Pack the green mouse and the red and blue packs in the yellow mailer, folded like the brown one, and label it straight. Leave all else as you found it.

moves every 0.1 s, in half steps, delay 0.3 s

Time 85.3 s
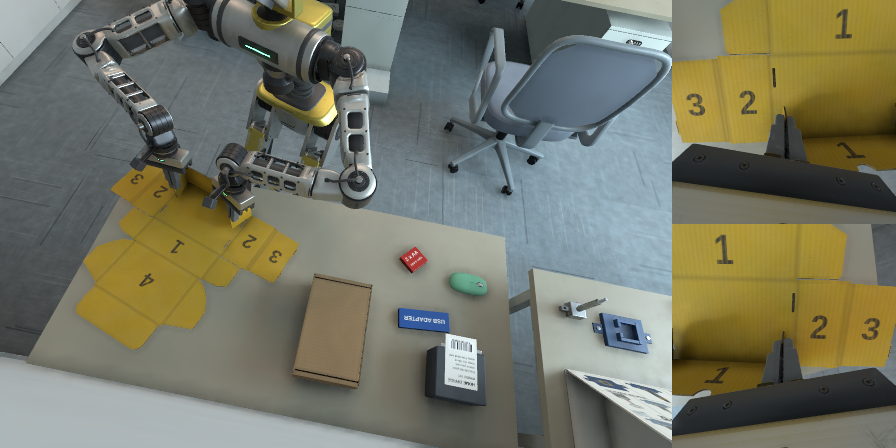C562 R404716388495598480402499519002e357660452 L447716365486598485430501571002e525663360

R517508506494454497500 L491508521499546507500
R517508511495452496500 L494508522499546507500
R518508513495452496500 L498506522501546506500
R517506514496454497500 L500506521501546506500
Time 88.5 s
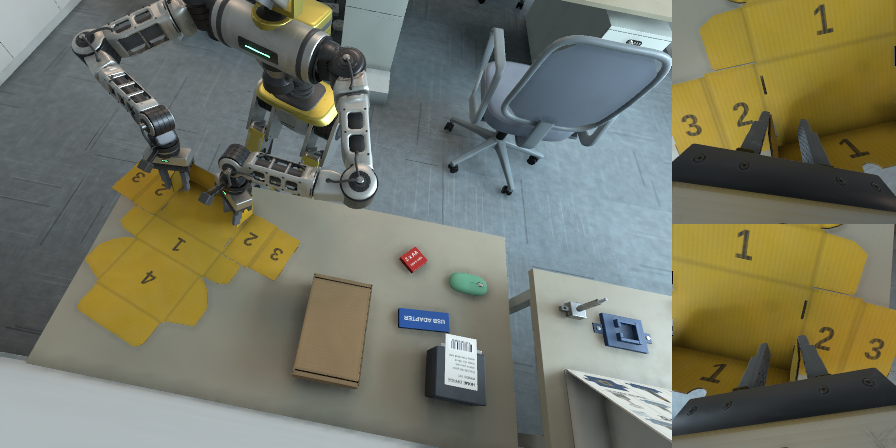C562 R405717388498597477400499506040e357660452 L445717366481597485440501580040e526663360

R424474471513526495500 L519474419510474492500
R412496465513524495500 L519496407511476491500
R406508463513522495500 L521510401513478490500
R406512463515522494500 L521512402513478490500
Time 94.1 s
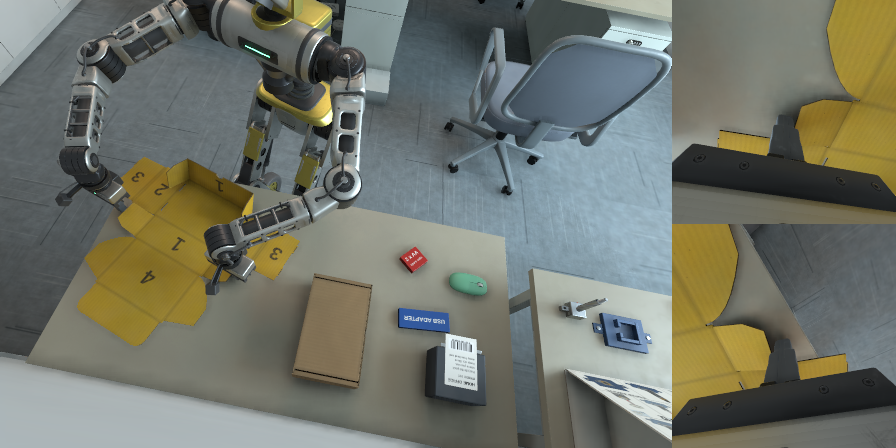C562 R367727374500600501412500548000e362661445 L453727327500600500412500547000e517664360

R531468482 L470468517e483486498
R537474480499498498500 L465474519e478486498
R543480478 L462480521e475492500
R546488476 L460490522
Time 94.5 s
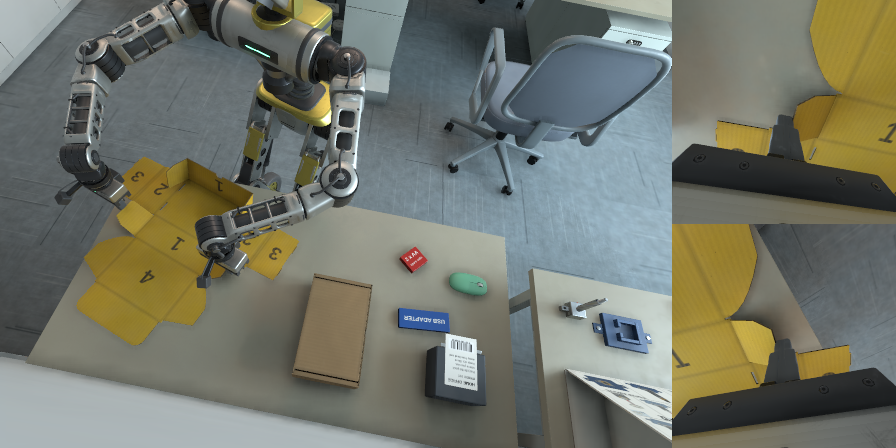C562 R369721372499600501412499548000e363659443 L450722328501600500412501547000e515661359

R542494477 L461494520
R538494479 L462492521
R537500480 L462498521
R537506480 L462504519
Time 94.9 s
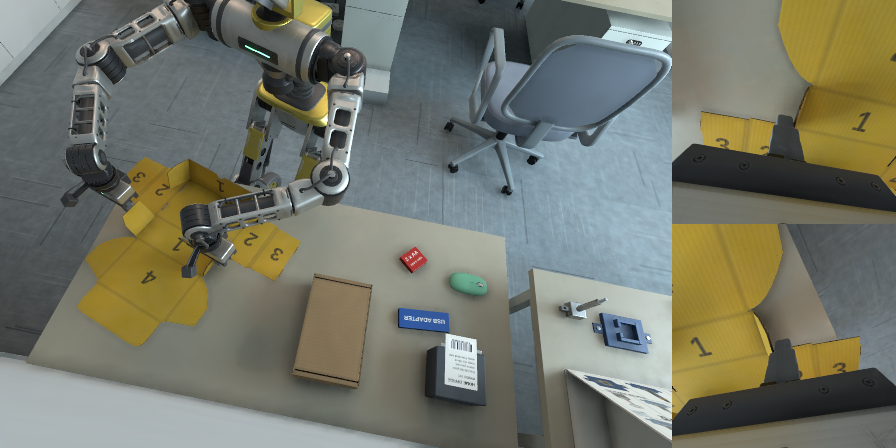C562 R378716367500600501412499547000e365657439 L442717333500600500412500547000e510659359

R537512480 L462510519
R535518481 L467516518
R530524483 L470524517
R527530487 L474530515
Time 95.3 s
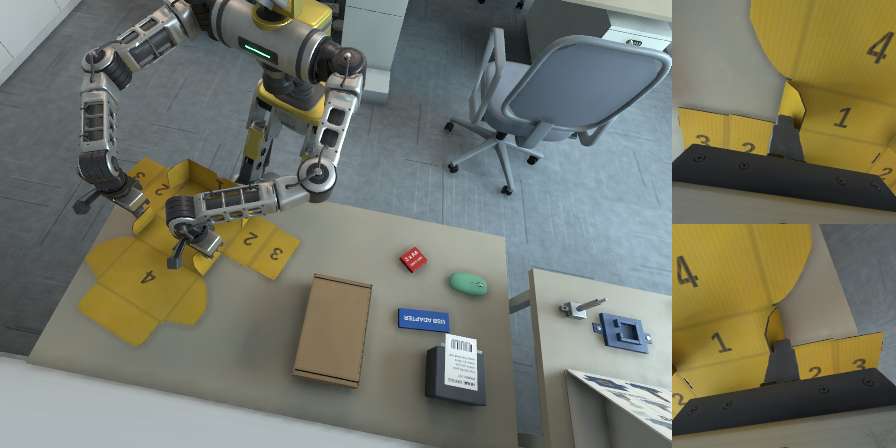C562 R385716363500600501412500547000e370657434 L434716337500600500412500547000e502659360

R522534490 L477536513
R516534491 L484536509
R507522496 L493522504
R503502498 L497502502
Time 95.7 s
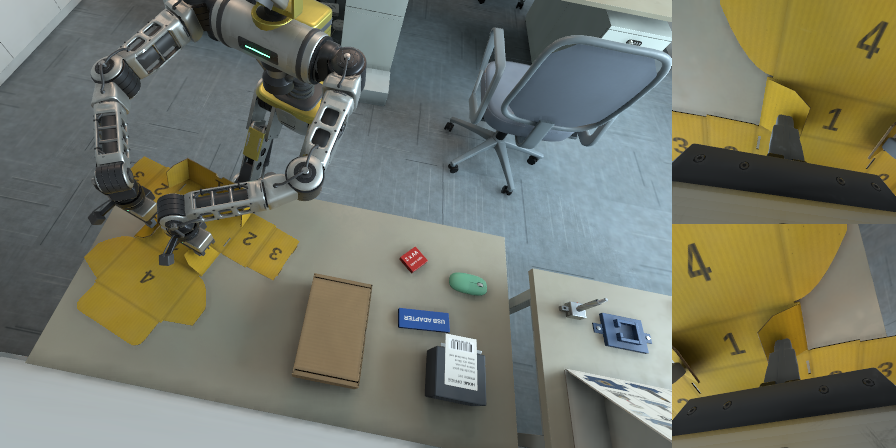C562 R393722360500600501412500547000e375660429 L427722341500600500412500547000e496662363

R500458500e489474501 L500462500
R497418499e484454500 L500424500e507460487
R485406502503500498500 L504408500e510452485
R470418503509500495500 L513412502
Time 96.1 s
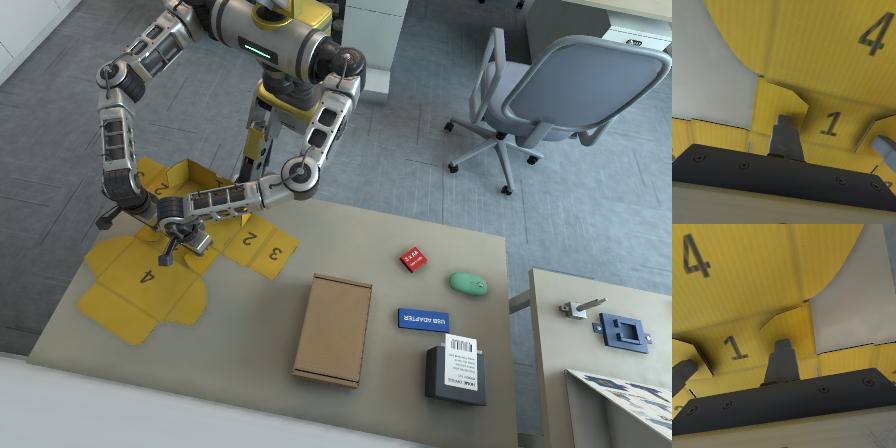C562 R394725359500600501412500547000e378662428 L425725342500600500412500547000e494664364

R446454505517500490500 L529424502
R435488506523500487500 L542436506
R457502505516500491500 L554446507
R486502503 L559450508
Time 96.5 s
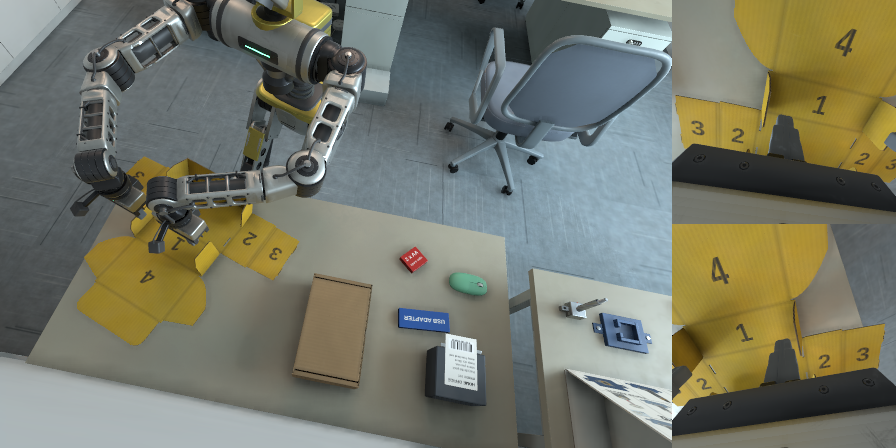C562 R391708359502600503412500547000e375653428 L427708342500600500412500547000e496655361

L560450510
L555456508
L534474504
hold
